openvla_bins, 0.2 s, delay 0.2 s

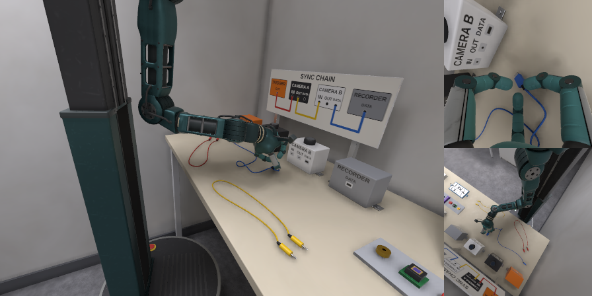R 201 50 750, 48 64 60, -73 67 -13, 21, tips 0 -19 137, 16 9 137, -16 9 137. Base. Camera 377, 4 -92 -38

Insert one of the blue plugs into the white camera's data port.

124 128 132 115 124 151 36 128 128 128 128 128 128 128 128 128 128 128 128
